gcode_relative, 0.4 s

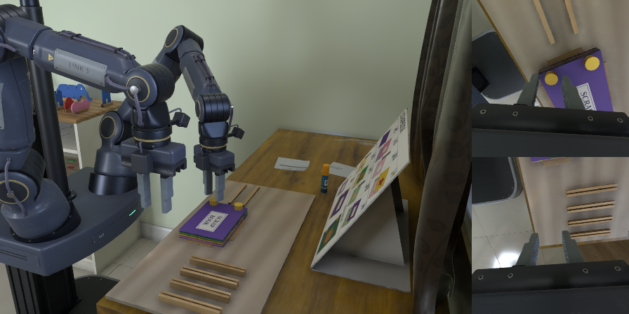R 459 -238 160, -1 0 -100, 100 -6 -1, 36. L 456 33 60, 0 0 -100, 88 -48 0, 36. Base. Camera 837 -817 510, -33 88 -35, 93 36 1

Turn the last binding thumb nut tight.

T2 G91 G1 X-26.3 Y28.1 Z44.1
